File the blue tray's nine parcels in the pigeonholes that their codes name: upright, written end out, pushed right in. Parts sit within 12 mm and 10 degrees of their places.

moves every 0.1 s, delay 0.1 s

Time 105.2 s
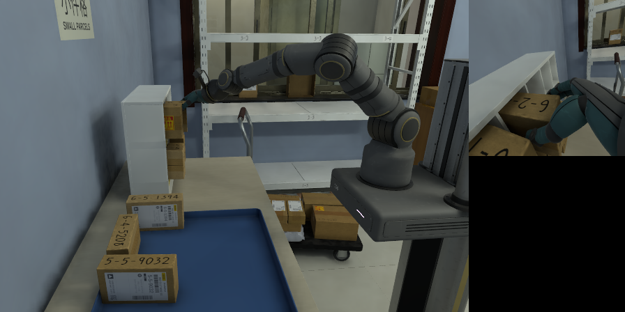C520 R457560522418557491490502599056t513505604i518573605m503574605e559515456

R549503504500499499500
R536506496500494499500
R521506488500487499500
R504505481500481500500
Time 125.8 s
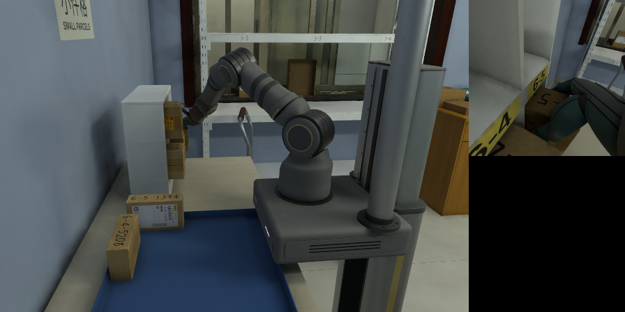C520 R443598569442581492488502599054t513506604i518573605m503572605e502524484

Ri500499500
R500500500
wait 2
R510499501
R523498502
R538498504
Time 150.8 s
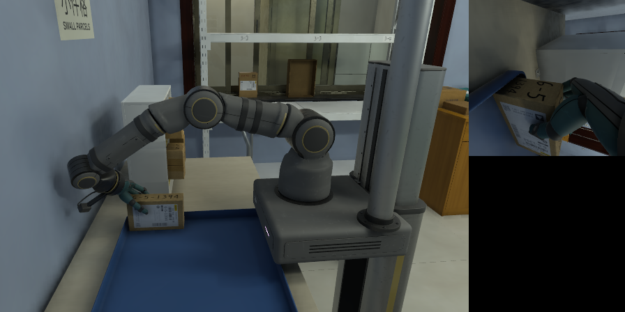C520 R439614459564576506490500599039t513514605i518566605m503566605e482541441

R501453499
R507455493500497500500
R513461486500493500500
R516471483499486499500
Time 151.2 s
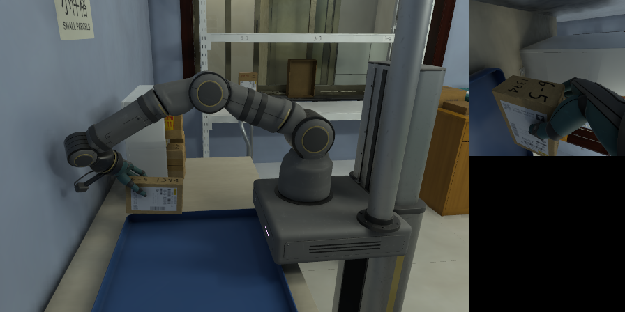C520 R440599457564577508487500599040t513514605i518566605m503566605e487529441

R516479484498481498500
R514485485497477498500
R512488487498476499500
R511489487498475499500
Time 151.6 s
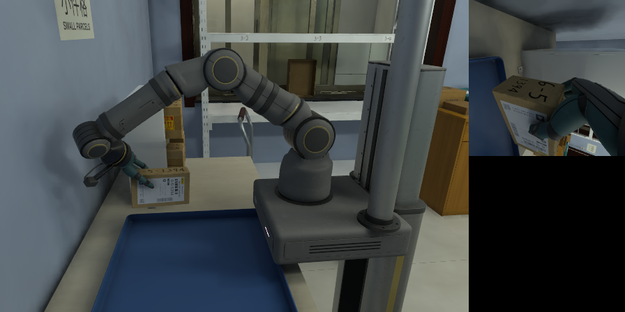C520 R445593453562576519467503594039t513514605i518566605m503566605e493521439

R511490488498475499500
R511489490498475499500
R511488491498476500500
R510487493498476500500
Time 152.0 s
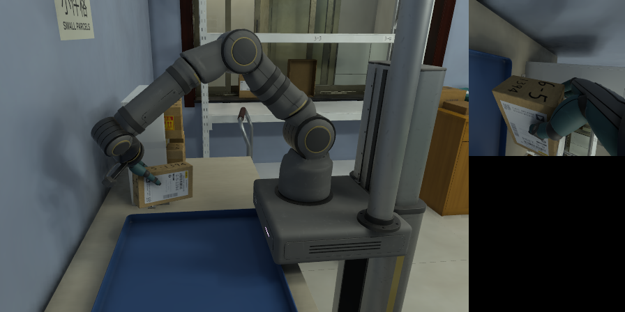C520 R448590449554576535441505581039t513514605i518566605m503566605e501511438

R509487494498476500500
R508486496498475500500
R507486498499475500500
R505485500499475501500
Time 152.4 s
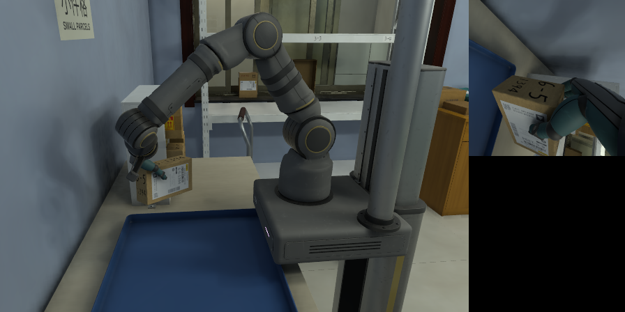C520 R451585448540578548419506558039t513514605i518566605m503566605e514502440

R504486502499475501500
R503486504499475501500
R502487506499475501500
R501487506499476502500
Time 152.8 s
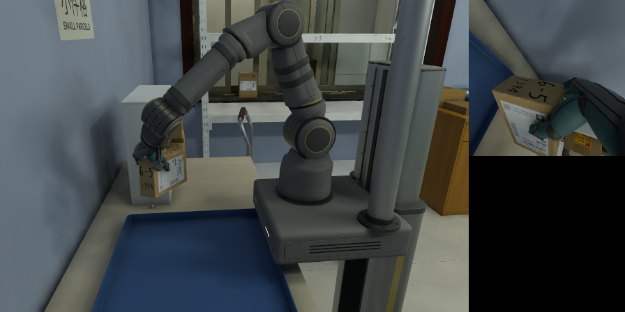C520 R452581449526579556407505535039t513514605i518566605m503566605e522498442

R500488506500476502500
R500488506500475502500
R499489506500475502500
R498489506500475502500
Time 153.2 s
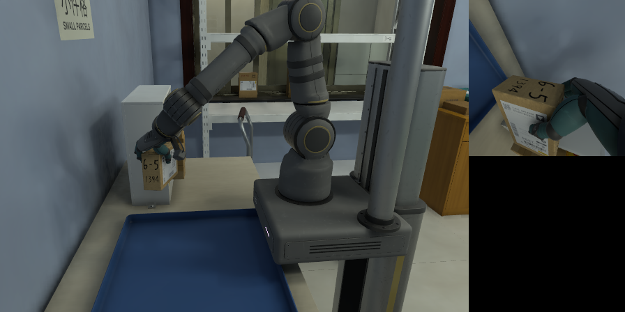C520 R451577451507579561400503507039t513514605i518566605m503566605e534494445

R498490506500476502500
R497490506501475502500
R497490505501475503500
R496490505501475503500
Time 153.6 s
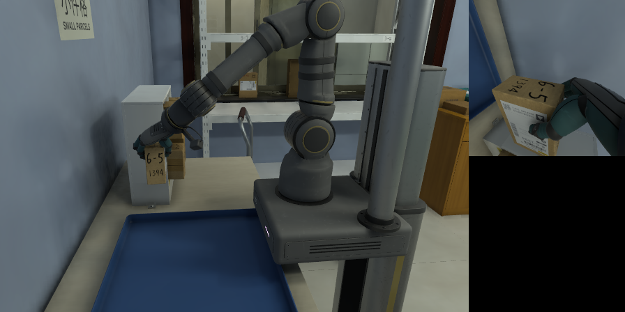C520 R450574452487579560402501478039t513514605i518566605m503566605e544493448

R496491505501476503500
R496492505501476502500
R496492505501476502500
R496493504501479502500
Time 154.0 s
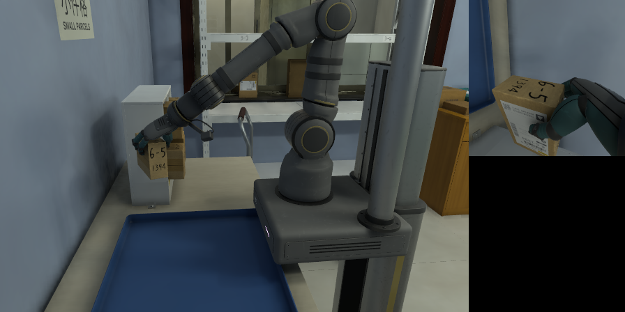C520 R448571454468578555412498452039t513514605i518566605m503566605e551494449

R496494503501483502500
R496495503501487502500e503500515
R497495502501488502500e502502528
R496494503501487502500e502506544
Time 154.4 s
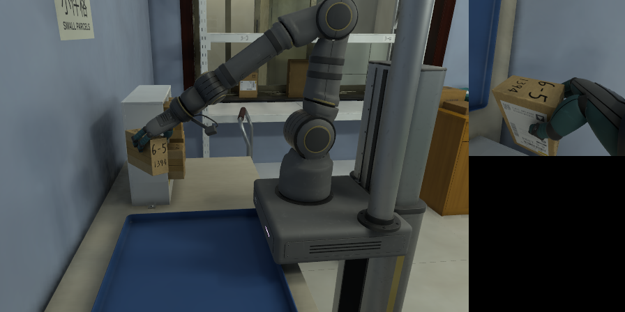C520 R447569454456576548424497435039t513514605i518566605m503566605e554494452

R496494503502485502500e502512560
R496495504502483501500e501522573
R495496504502480501500e498536586
R495498504502478501500e495553593
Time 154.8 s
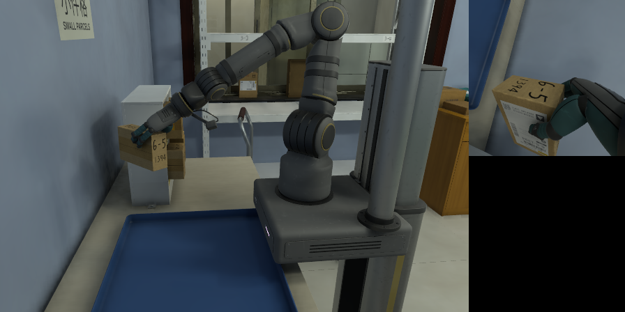C520 R445566455446574541436496423039t513514605i518566605m503566605e555497469

R494499503502476501500e490567589
R493498503502475501500e486574576
R493497503502475501500e484570557
R493495503502474502500t500525493e483563541
